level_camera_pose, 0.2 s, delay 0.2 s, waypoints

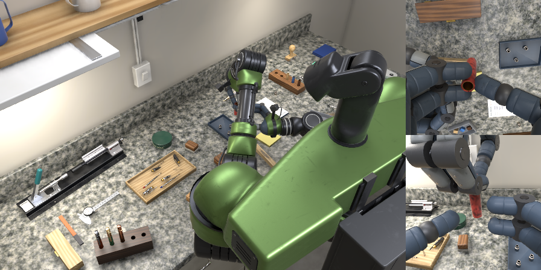R 134 959 1103, -83 0 56, 56 -1 83, 25, tips 0 -21 129, 12 21 130, -12 21 130. L 110 945 1123, 1 100 0, -48 0 87, 1, tips 0 9 129, 12 -10 131, -12 -8 130. Base. Camera 1206, 0 70 72, 100 1 0
R534740526417500556556499583025t500500500i500500500m500500500 L528736531501600500452500587001t500500500i500500500m500500500 B500500500

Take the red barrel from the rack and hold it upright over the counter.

R534740526417501555555500583025 L528736531500600500452500587000t500496498i500503499m500503498 B498513501
